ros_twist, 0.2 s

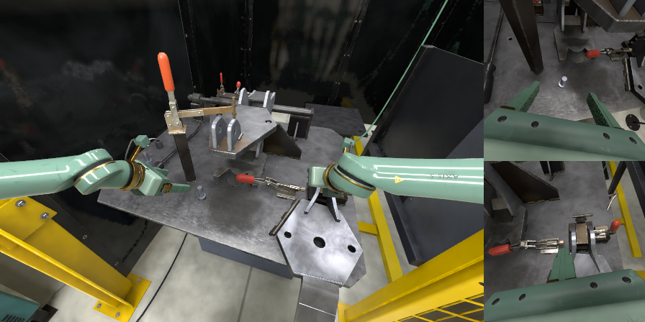R 601 -85 153, 62 11 -78, 17 -99 -1, 0. L 470 327 161, 65 -24 -72, -35 -94 0, 91. Base. Head 17 41. Camera 174 25 564, 72 22 -66, 30 -95 0

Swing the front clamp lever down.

right_twist: {linear: {x: -0.040, y: 0.268, z: -0.060}, angular: {x: 0.07, y: -0.12, z: 0.77}}
right_gripper: {position: 0.000}
left_twist: {linear: {x: 0.000, y: 0.000, z: 0.000}, angular: {x: 0.00, y: 0.00, z: 0.00}}
left_gripper: {position: 0.091}
cmd_vel: {linear: {x: 0.000, y: 0.000}, angular: {z: 0.00}}
head: {pan: 0.00, tilt: 0.00}
